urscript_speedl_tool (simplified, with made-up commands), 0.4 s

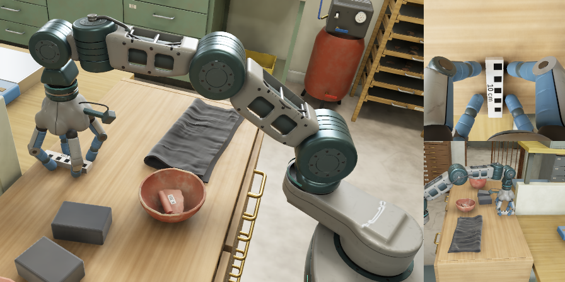R -243 559 652, 0 100 0, -87 0 -48, 60, tips 0 -40 158, 39 0 157, 0 39 158, -39 0 157. Camera 578, 7 59 80, 99 -11 0

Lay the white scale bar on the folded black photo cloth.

speedl(in_tool([0.000, 0.000, 0.001, 0.00, 0.00, 0.00]), a=5)
rq_move(175)
set_thumb([0.000, 0.017, 0.001])
set_index([-0.013, 0.000, 0.000])
set_middle([0.000, -0.013, 0.000])
set_ring([0.013, 0.000, 0.000])
